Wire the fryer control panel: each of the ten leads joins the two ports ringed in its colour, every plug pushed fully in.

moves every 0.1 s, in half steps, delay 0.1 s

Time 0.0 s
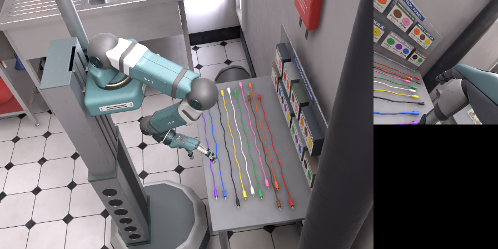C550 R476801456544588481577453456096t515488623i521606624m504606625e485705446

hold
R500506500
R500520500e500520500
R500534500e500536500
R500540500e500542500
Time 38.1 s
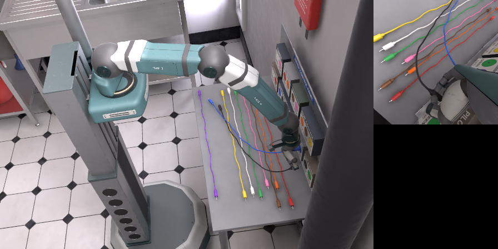C550 R561815444529574439493566575002t518534606i519558607m507545563e495690467

R432500492502510500500
R426502490504518502500t500505498i500496498
R424504488506532504500i500495498m500500499
R426508484508546506500t500506497i501494497
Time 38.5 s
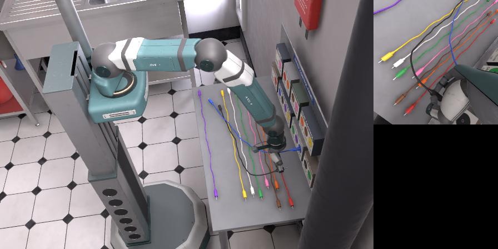C550 R547815442521575437501564577002t518534606i518558607m507545564e493683465

R430508484510554508500t500507497
R432508484510554508500t500508496i501493496
R434508484508554506500
R436510486508554506500
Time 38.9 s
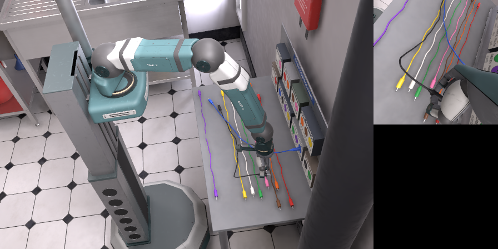C550 R531817438493579439528560575002t518535606i518557607m507545563e492680460

R438510486506554508500t501506498
R442510486506556508500i501494497
R444510486506556508500t501503499i501496498
R446512486504554508500t500503499
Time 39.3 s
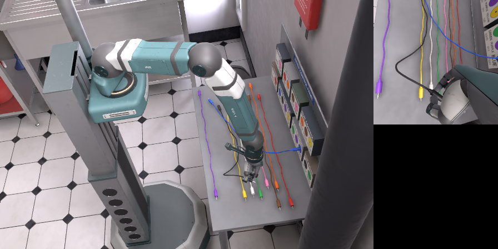C550 R516820436466581452554559560002t518535606i518558607m507545563e490679455

R448514488504554508500m500500501
R454514488504554508500
R464518490502554508500
R470522490502554508500
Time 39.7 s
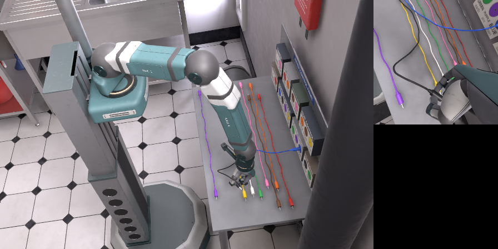C550 R505823434445579474571561536002t518534607i519557607m507545564e487680448

R476528492502550508500
R482534494500544506500
R490538496500530504500
R496538498500514502500
